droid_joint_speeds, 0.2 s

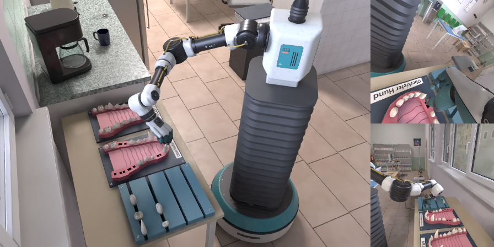R joints -6 71 90 108 -75 -83, 339 -474 74, 1 0 -100, 26 97 0, 10, tips 15 29 125, 15 64 126, 7 44 69, -10 41 63, -21 39 58. Torso joints 400. Base. Camera 1284 -139 1145, -70 -18 -69, -24 97 0

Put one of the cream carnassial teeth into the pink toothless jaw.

[-0.12, 0.27, 0.10, 0.26, 0.14, 0.02, 0.89, 0.000, 0.000, 0.000, 0.000, 0.000, 0.000, 0.000, 0.000, 0.000, 0.000, 0.000, 0.008, 0.000, 0.000, 0.000, 0.000, 0.000, 0.000, 0.00]
